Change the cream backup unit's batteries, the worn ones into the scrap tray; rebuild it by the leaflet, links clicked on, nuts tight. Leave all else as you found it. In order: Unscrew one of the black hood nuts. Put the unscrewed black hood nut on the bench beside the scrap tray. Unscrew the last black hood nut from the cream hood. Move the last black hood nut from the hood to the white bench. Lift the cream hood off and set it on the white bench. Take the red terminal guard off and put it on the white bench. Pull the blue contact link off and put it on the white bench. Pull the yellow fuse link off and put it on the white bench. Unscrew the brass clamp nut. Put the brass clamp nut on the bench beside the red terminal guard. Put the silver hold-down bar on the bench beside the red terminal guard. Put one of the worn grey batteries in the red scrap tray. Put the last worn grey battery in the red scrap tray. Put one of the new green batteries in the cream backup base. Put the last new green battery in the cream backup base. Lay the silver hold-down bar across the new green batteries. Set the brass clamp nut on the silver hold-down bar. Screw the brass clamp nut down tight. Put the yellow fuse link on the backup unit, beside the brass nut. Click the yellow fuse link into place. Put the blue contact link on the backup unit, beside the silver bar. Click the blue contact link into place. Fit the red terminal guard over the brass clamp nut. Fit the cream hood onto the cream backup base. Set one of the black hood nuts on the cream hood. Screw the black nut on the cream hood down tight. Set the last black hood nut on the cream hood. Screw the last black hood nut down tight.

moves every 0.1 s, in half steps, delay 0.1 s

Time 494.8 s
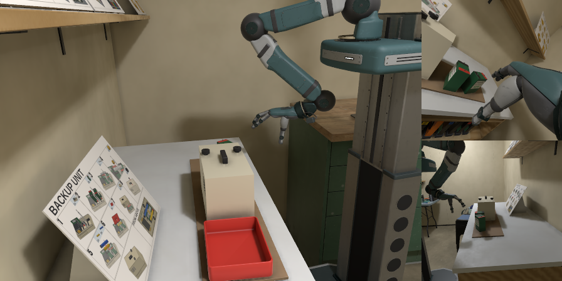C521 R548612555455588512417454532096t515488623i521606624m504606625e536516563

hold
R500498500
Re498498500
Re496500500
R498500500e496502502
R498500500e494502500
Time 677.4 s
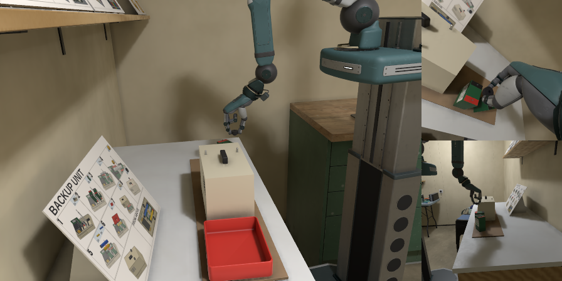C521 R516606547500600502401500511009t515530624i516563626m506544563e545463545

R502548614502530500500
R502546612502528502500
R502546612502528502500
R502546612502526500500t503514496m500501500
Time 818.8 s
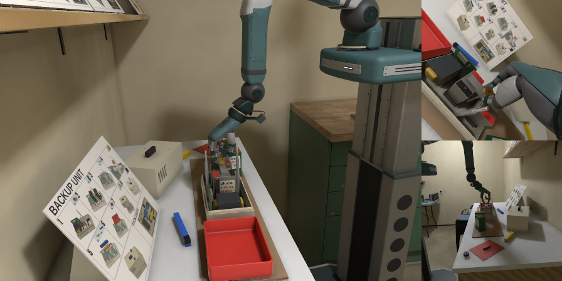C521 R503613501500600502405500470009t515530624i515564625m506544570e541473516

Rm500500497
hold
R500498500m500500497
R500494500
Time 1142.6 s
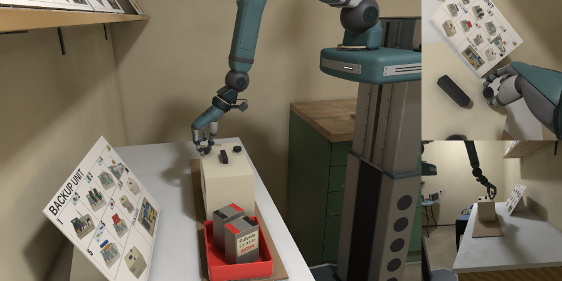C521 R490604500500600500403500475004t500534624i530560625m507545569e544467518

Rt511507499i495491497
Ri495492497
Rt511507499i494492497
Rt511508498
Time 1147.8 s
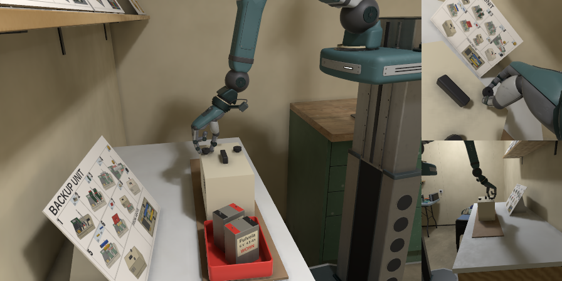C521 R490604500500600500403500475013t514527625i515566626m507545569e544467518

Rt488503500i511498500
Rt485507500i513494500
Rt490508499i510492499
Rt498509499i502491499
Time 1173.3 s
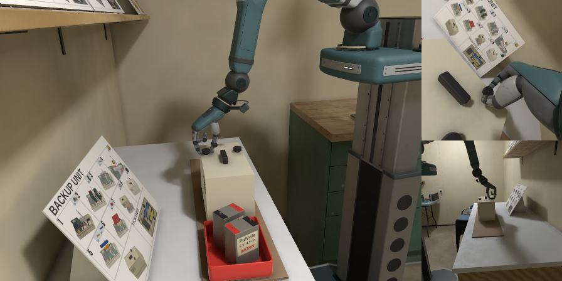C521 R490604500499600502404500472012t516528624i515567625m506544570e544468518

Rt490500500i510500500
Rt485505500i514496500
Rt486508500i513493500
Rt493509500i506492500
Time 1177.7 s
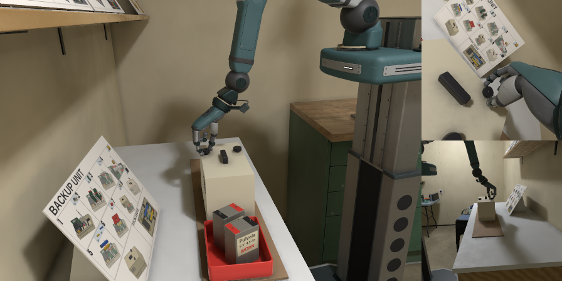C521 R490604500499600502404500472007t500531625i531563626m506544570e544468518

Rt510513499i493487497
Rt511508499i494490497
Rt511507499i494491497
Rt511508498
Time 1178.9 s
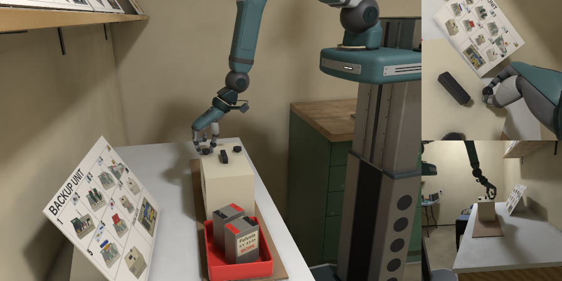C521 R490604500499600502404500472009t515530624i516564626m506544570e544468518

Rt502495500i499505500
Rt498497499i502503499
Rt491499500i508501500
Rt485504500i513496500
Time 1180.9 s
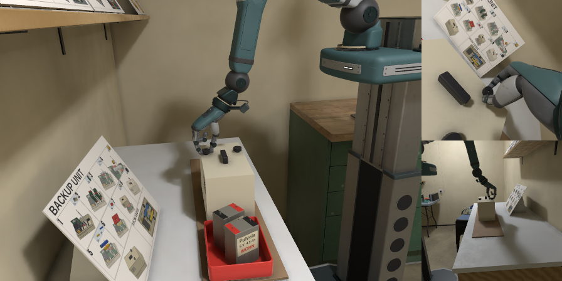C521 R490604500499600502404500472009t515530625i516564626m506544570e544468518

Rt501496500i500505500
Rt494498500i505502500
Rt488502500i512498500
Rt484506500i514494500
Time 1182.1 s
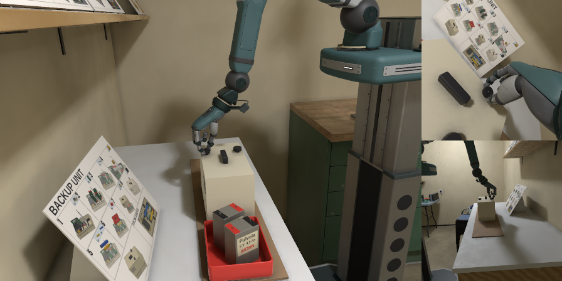C521 R490604500499600502404499472002t503535624i528560626m506544570e544468518

Rt512509497i493491496
Rt513510496i494490495
Rt513511496i494489496
Ri495488496
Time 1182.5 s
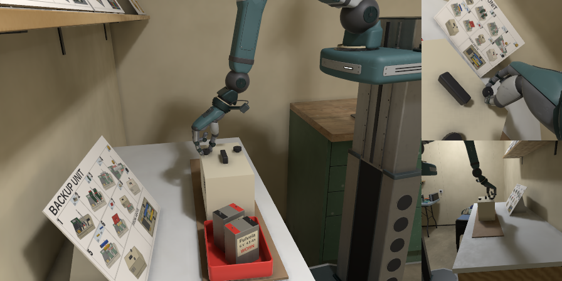C521 R490604500499600502404500472008t509531624i521564626m506544570e544468518

Rt510514496
Rt505500500i498501500
Rt503497500i499503500
Rt501496500i499504500
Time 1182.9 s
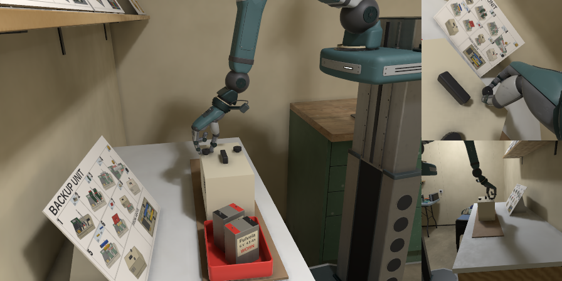C521 R490604500499600502404500472011t515529625i515566626m506544570e544468518

Rt497497499i503502499
Rt490500500i510500500
Rt485505500i514496500
Rt486508500i513493500
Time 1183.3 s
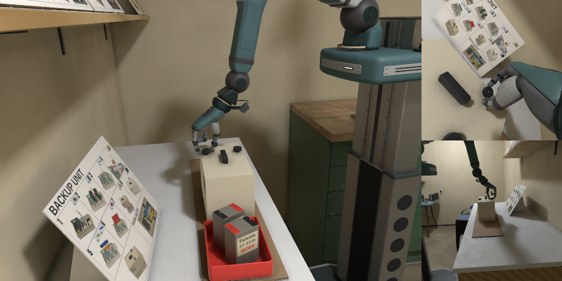C521 R490604500499600502404500472015t509526625i522568626m506544570e544468518

Rt493509499i506492499
Rt503511499i498490498
Rt510513499i494487497
Rt512508500i494490498
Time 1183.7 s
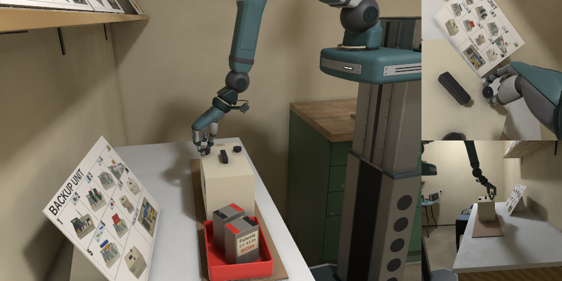C521 R490604500499600502404500472001t501536624i529559625m506544570e544468518

hold
Rt511507499i494491497
Rt511508498i494490496
Rt511509497i493490496
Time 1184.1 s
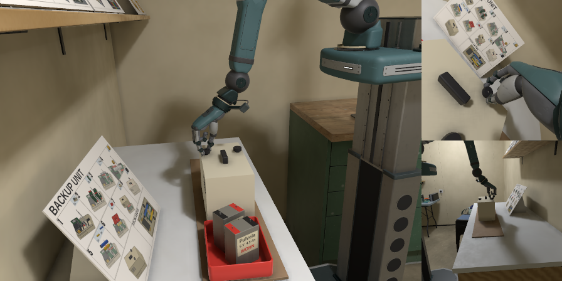C521 R490604500499600502404499472003t505534625i527561626m506544570e544467518

Rt512510496i494490495
Rt512511496i494489496
Ri495488496
Rt509513496
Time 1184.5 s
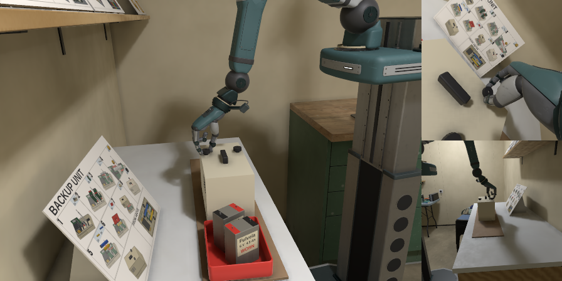C521 R490604500499600502404499472008t512531625i519564626m506544570e544468518

Rt504513496
Rt502508497i500492497
Rt502499499i500501499
Rt502495500i499505500
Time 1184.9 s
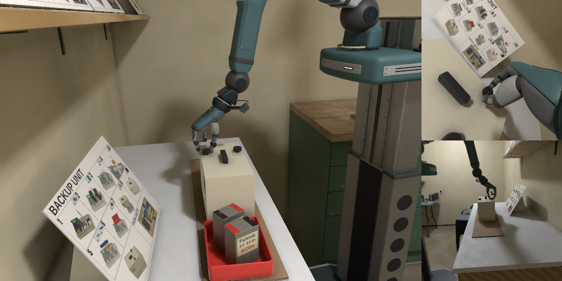C521 R490604500499600502404500472009t515530624i515565626m506544570e544468518

hold
Rt500497500i500503500
hold
Rt499499500i501500500
Rt500501500i500499500
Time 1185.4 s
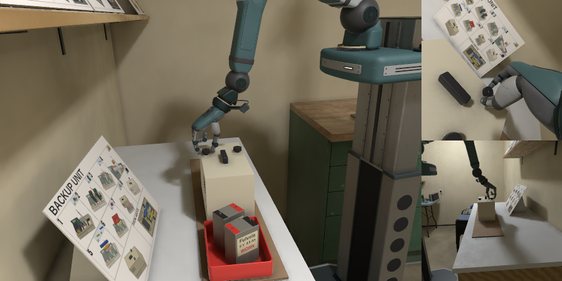C521 R490604500499600502404500472016t516525624i515569625m506544570e544468518

Rt499500500m500500502
Rt499499500
Rt499501500i500499500m500499504
Rt500505500i500495500
Rt500505500
Rt500504500i500494500
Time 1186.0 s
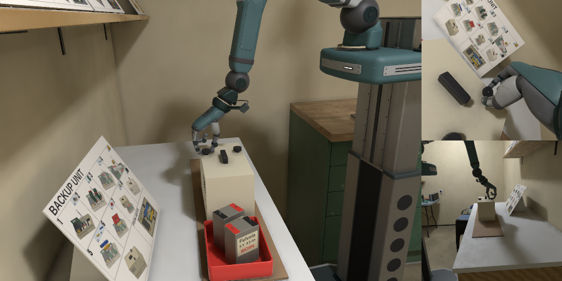C521 R490604500499600502404500472012t515528624i515566626m506543574e544468518

Rt500500499i500498500
Rt500505499i501493498m500500499
Rt501510497i502489496m500500497
Rt501513497i502487496
Rm500500497
Rm500500497
Ri502487496m500500497
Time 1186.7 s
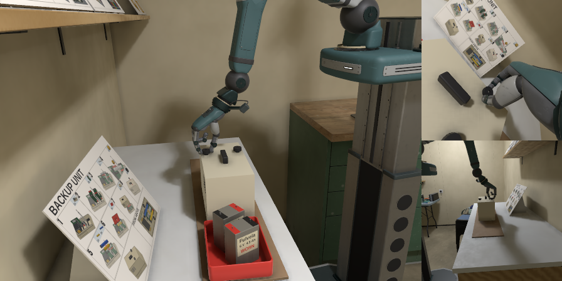C521 R490604500499600502404500472009t515530624i515564625m507543571e544468518

Rm500500497
hold
Rm500500497
hold
Rm500500497
hold
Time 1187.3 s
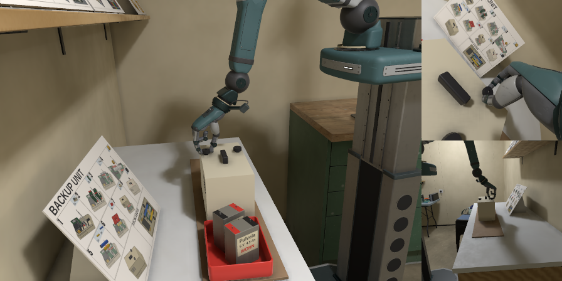C521 R490604500499600502404500472009t515530624i516564625m507544566e544468518

hold
Rm500501499
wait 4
Ri502489497m500500501
Rt500499500i500501500m500500502
Rt499495500i500505500m500500503
Rt495496500i504504500
Rt490500500i510500500m500500502
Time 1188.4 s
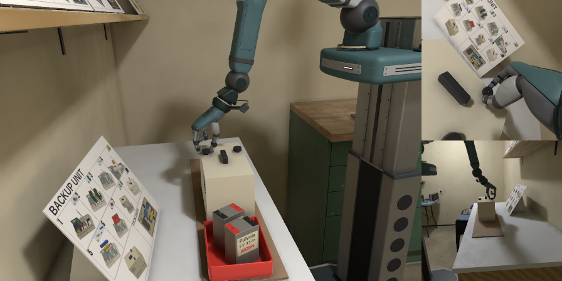C521 R490604500499600502404500472012t515529624i516566625m507544565e544468518

Rt486505500i513495500m500500502
Rt488507500i512493500
Rt496508500i505492499m500500502
Rt505511499i497489498
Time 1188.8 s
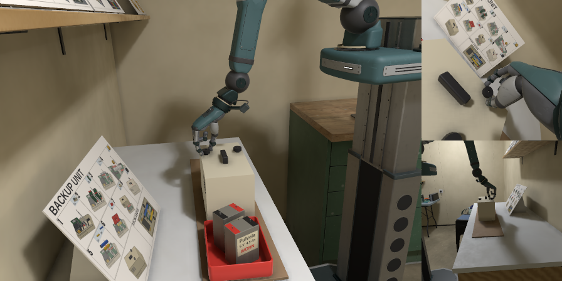C521 R490604500499600502404500472009t501530624i529564626m507544568e544468518

Rt510514498i492486496
Rt512509499i493489497m500500501
Ri494490497
Rt512508498i495490496
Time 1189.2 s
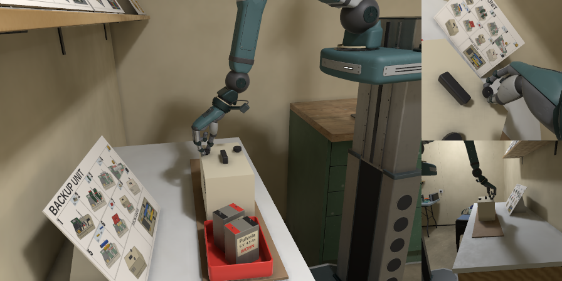C521 R491604500499600502404499472000t503536624i528559625m507544569e544468518

Ri494490495
Rt512510496i494489495
Rt513511496i494489495
Ri494488495
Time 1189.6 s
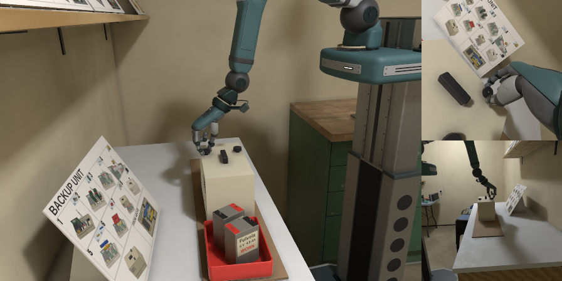C521 R490604500499600502404499472005t506533625i524561626m507544570e544468518

Rt511514495
Rt509515495i497486496m500500501
Rt504500499i498500500
Rt503497500i499503500
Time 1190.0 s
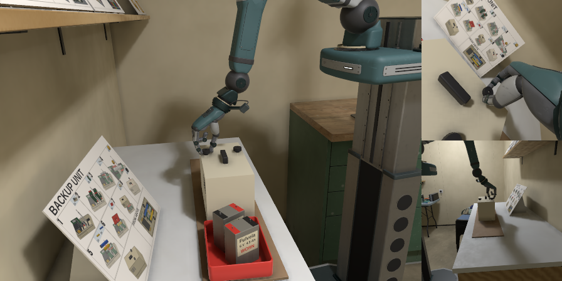C521 R490604500499600502404500472009t514530624i516564625m507544570e544468518

Rt502496500i499504500
Rt498497500i501503500
Rt491499500i507501500
Rt486503500i513497500
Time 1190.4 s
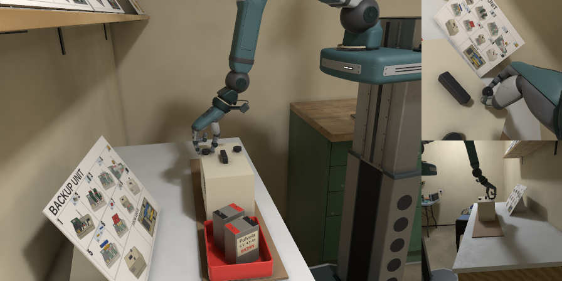C521 R490604500499600502404500472015t516527624i515568626m507544571e544468518

Rt485507500i514493500
Rt491508499i508492499
Rt500510499i500490498
Rt509513499i495487497
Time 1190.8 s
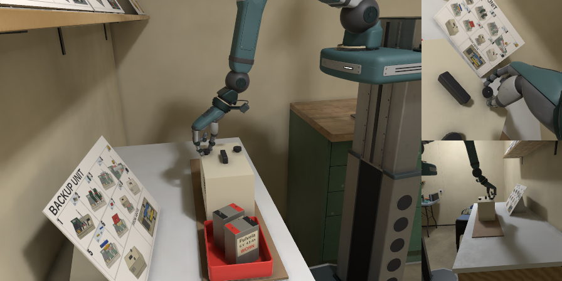C521 R490604500499600502404500472007t500532624i530562626m507544571e544468518

Rt511513498i493486496
Rt512508499i494490497
Ri494490496
Rt512508498i494490496
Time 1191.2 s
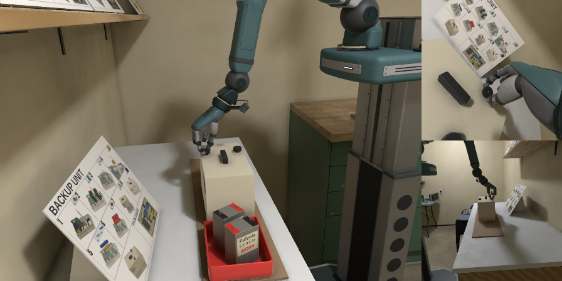C521 R490604500499600502404499472001t503536624i528559626m507544571e544468518

Rt513510497i494490495
Rt513511496i493489495
Rt513512496i493488495
Rt513513496
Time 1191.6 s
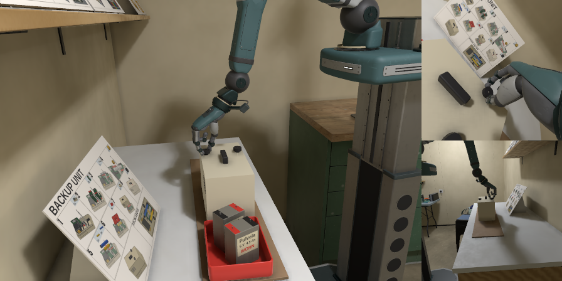C521 R490604500499600502404499472005t506533624i524562626m507544571e544468518

Ri496486495
Rt511515496
Rt507499500i498502500
Rt506496499i499505500
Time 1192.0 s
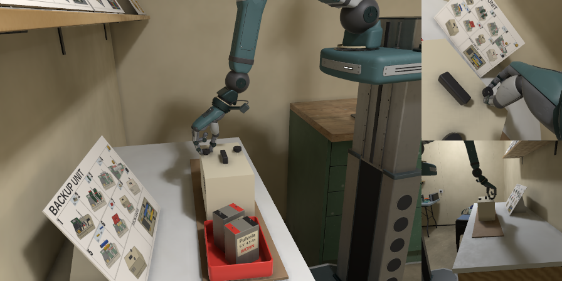C521 R490604500499600502404500472009t511530625i515564625m507544571e544468518

Rt503496499i500505500
Rt495497500i505502500
Rt488501500i511498500
Rt484506500i514494500
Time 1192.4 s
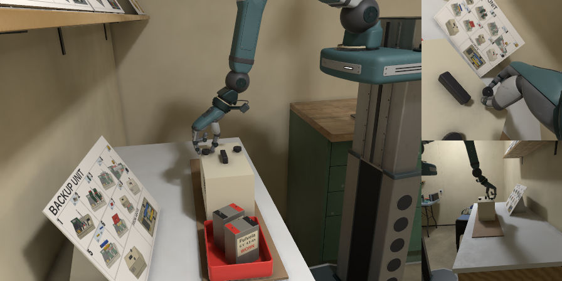C521 R491604500499600502404500472015t515526624i516569625m507544571e544468518

Rt488508500i511492500
Rt497509500i504492499
Rt506512499i496489497
Rt511514498i493486496
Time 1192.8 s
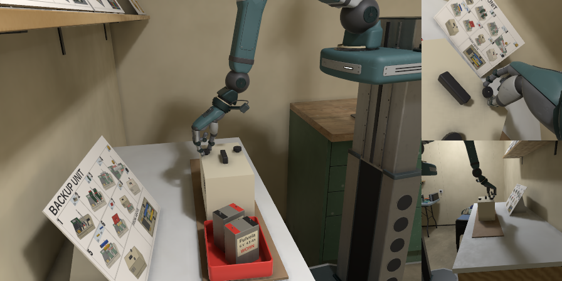C521 R490604500499600502404500472004t500533624i531561625m507544571e544468518

Rt512508499i494489497
Ri494490497
Rt512508498i494490496
Ri493490495
